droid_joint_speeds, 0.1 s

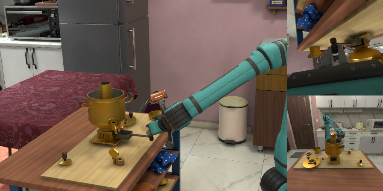R joints -12 -10 130 -65 58 106, 587 -63 71, 44 -69 -57, 85 53 0, 16. Camera 589 1465 722, 2 -95 -31, -100 -1 -3

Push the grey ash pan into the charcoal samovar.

[0.07, 0.08, -0.06, -0.03, -0.06, -0.01, 1.00]
